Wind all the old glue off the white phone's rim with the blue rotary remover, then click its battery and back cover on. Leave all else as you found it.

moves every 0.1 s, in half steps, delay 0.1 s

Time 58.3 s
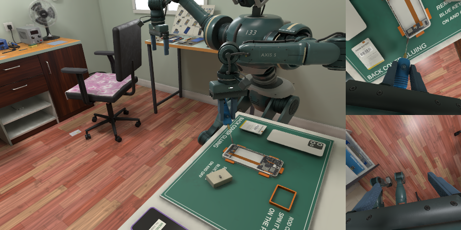C530 R478579544500600499446500584110e503518614 L538606422501600491401500484029e611552412

L510502495
L508502494
L509500492
L509500492
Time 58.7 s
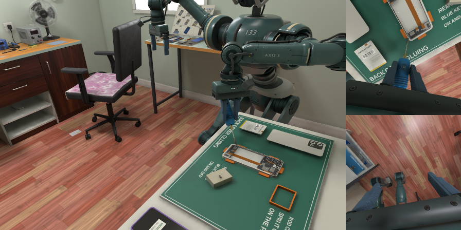C530 R478579544500600499446500584110e503518614 L540606421502600491401500484029e613552412

L508500494
L507502495
hold
hold
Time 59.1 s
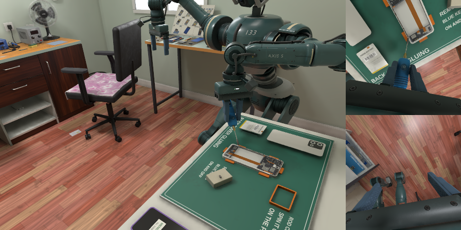C530 R478579544500600499446500584110e503518614 L542606420501600491401500484029e615553412

hold
hold
hold
hold
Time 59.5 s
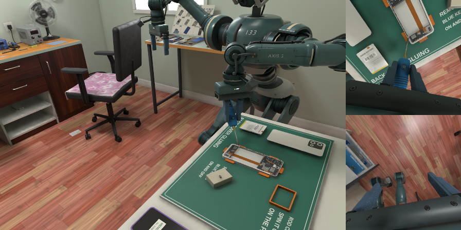C530 R478579544500600499446500584110e503518614 L542606420502600490401500484029e615553412

hold
hold
hold
hold
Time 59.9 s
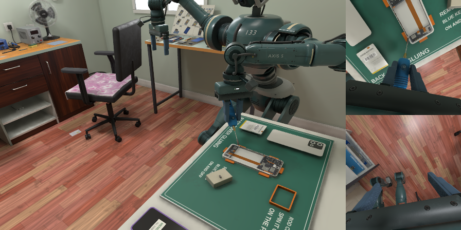C530 R478579544500600499446500584110e503518614 L542606420502600491401500484029e615553412

hold
hold
hold
hold
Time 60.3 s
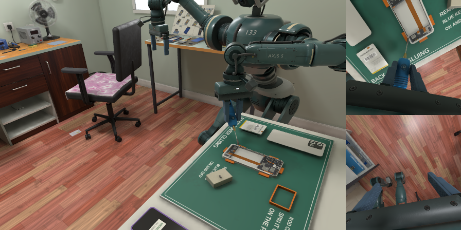C530 R478579544500600499446500584110e503518614 L542606420502600491401500484029e615553412

hold
hold
hold
hold
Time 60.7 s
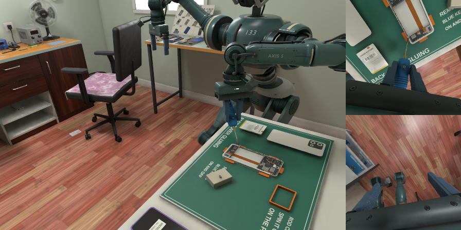C530 R478579544500600499446500584110e503518614 L542606420502600491401500484029e615553412

hold
hold
hold
hold
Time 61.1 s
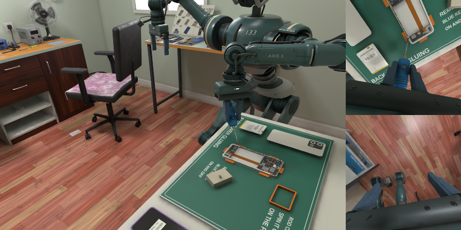C530 R478579544500600499446500584110e503518614 L542606420502600491401500484029e615553412

hold
hold
hold
hold
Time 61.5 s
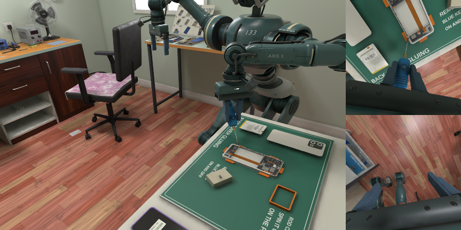C530 R478579544500600499446500584110e503518614 L542606420502600491401500484029e615553412

hold
L500488500
L497478495
L481474473
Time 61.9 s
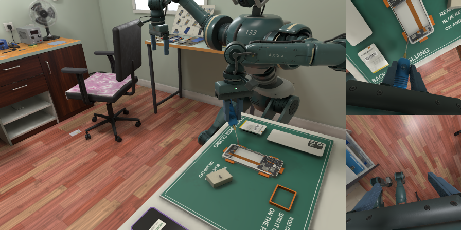C530 R478579543500600499446500584110e503518614 L542605420502600491401500484029e615553412

L465478449
L454488428
L449496419e452494506
L447500414e442496508
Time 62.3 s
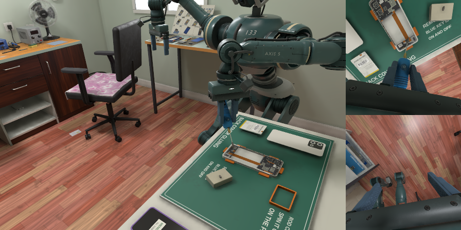C530 R478579544499600499446500584110e503518614 L534601407502600492401501484029e609552413

L446498413e437500512
L450500420e434502515
L457502431
L473510458
